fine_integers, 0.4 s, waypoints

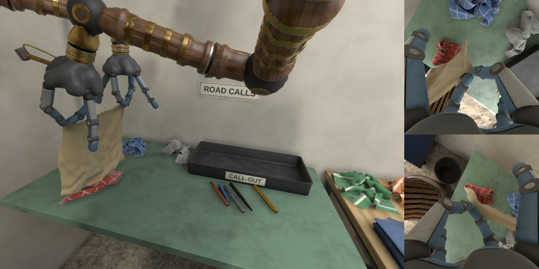R 375 289 298, 0 41 -91, 97 -24 -11, 0, tips 0 -10 176, 115 0 177, 0 8 174, -116 0 177. L 635 289 297, 0 -1 -100, 100 6 0, 0, tips 0 11 176, 116 0 177, -1 -9 175, -127 0 173. Base. Camera -42 -196 485, 90 22 -36, 26 -96 6
37478,28916,29777,-22098,-16960,-3591,0,0,-1040,17557,11516,-24,17684,-1,798,17442,-11573,-7,17720,63524,28918,29688,21570,22822,-98,21,0,1118,17551,11578,-17,17699,-101,-863,17458,-12678,12,17254,0,0,0

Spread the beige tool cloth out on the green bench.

37379,25572,27239,-22332,-17267,-3307,0,0,-621,17312,11521,-32,17679,13,256,17051,-11550,-4,17732,63604,25607,27186,22104,22287,-15,0,0,771,17350,11606,-15,17675,48,-171,17049,-12981,11,17078,4,11,5
